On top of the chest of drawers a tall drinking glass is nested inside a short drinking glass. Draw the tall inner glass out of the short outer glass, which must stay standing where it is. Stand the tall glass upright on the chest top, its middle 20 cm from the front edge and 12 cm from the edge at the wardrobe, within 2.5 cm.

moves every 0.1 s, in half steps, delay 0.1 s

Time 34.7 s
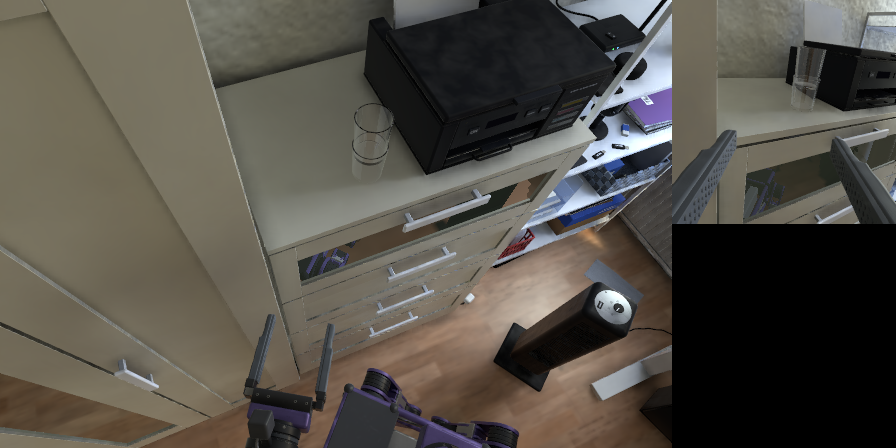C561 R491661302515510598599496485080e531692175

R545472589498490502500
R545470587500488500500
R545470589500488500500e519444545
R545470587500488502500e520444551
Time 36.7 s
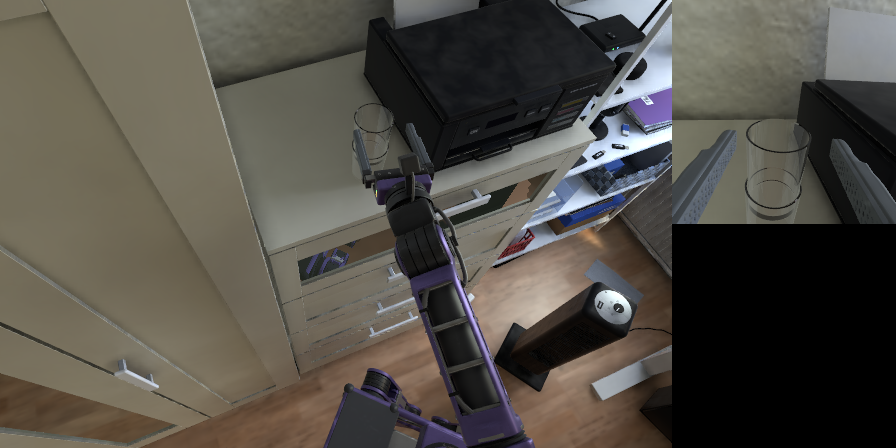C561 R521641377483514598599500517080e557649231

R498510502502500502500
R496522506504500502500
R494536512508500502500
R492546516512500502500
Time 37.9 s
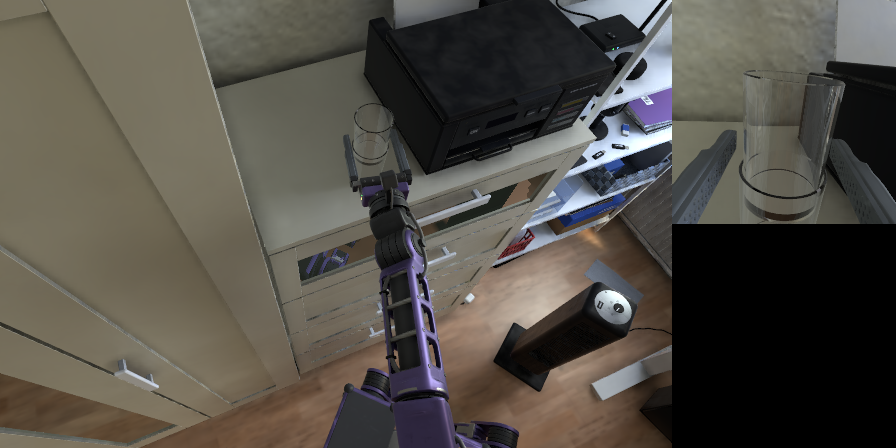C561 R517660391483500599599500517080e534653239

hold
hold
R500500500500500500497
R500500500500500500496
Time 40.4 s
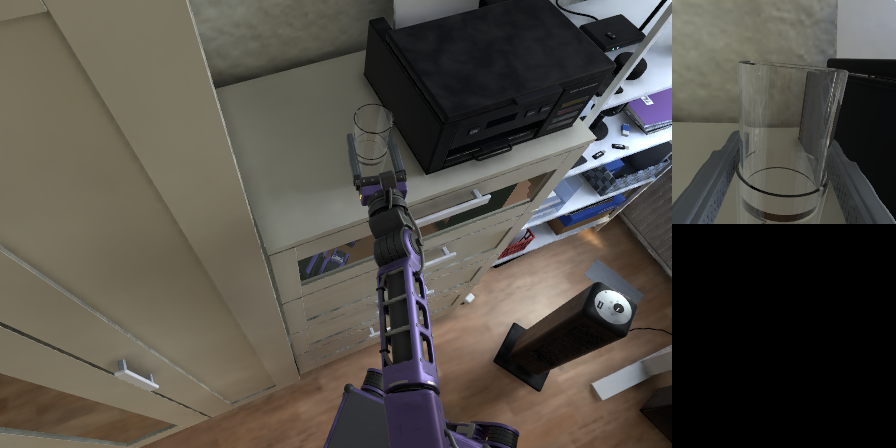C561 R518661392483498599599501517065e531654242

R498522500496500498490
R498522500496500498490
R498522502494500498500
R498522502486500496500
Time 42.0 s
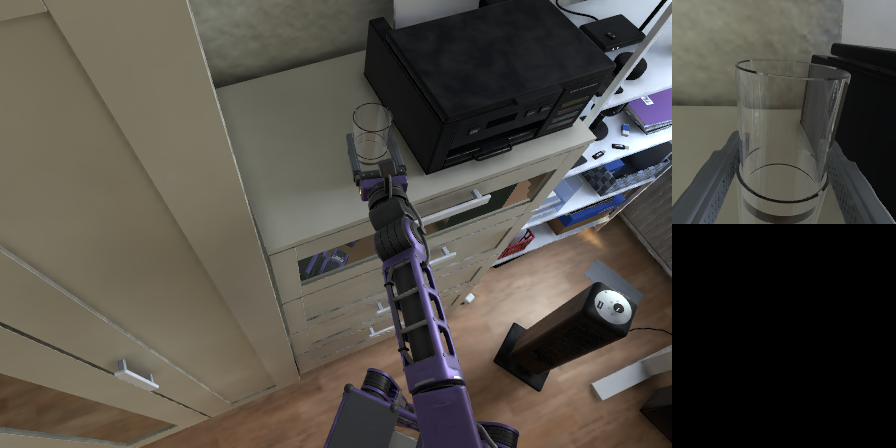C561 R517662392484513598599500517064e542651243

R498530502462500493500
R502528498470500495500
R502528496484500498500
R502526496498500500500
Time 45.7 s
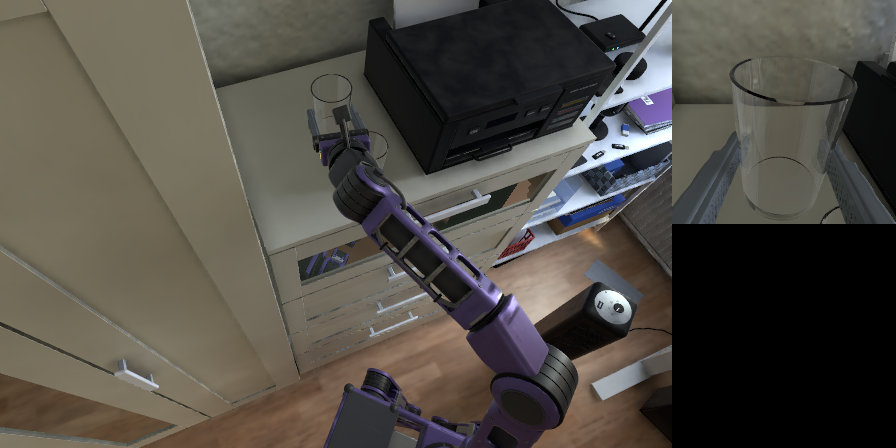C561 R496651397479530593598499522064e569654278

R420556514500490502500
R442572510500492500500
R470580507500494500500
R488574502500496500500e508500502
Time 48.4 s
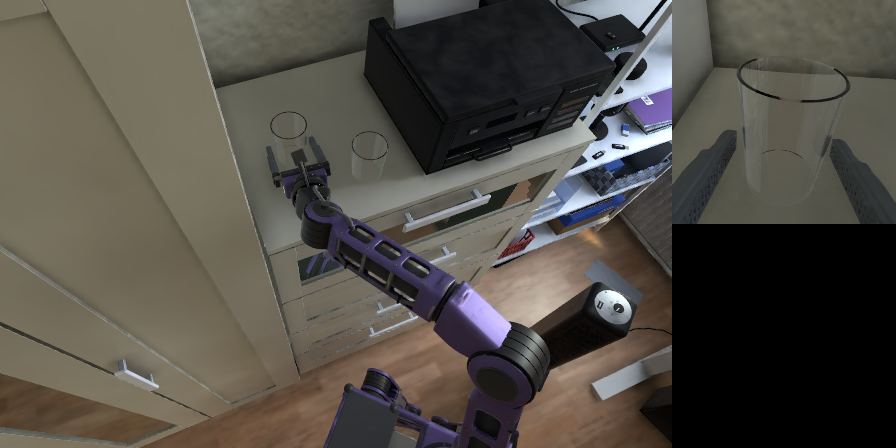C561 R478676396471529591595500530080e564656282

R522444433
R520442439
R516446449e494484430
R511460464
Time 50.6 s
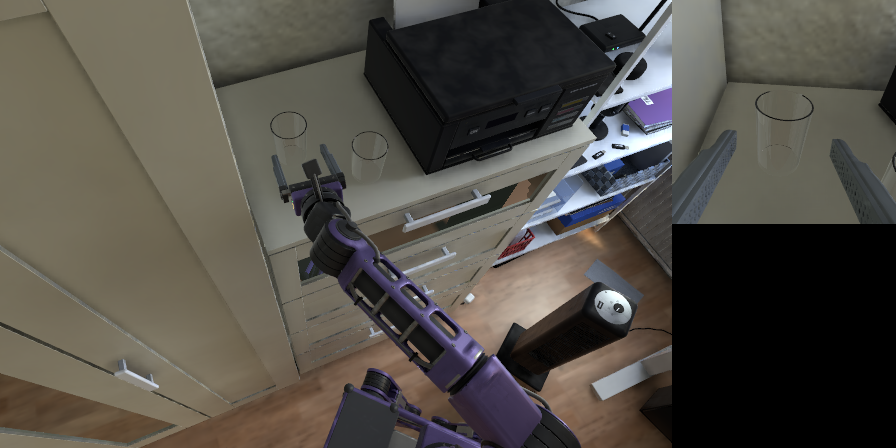C561 R484659377471530591595500530080e562648255

done
